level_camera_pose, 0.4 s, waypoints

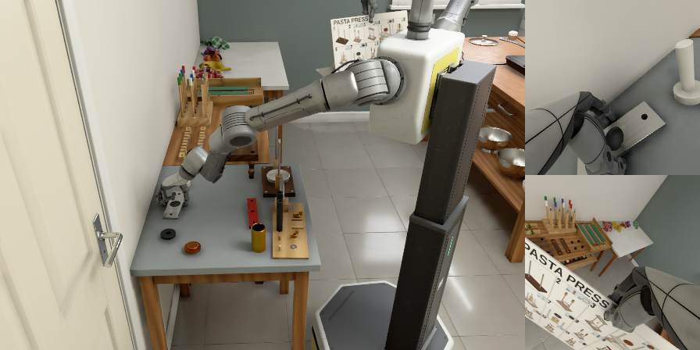R 480 446 2108, 10 97 -21, -44 23 87, 0, tips 17 44 133, 26 56 136, 6 56 135, -11 46 60. L -345 992 1465, 0 100 0, 100 0 -6, 68, tips 12 -9 134, 25 -93 135, 7 -93 135, -11 -43 72. Base. Camera 1007, 0 51 86, 100 0 0
R620611777510597479456523587000t500500500i500500500m500500500r500500500 L414748616500600500600500494068t500500500i500500500m500500500r500500500 B500500500

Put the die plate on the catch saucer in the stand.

Rt499547469i491468480m498477484 L414748616500600500600500494045t501494500i500506500m500505500
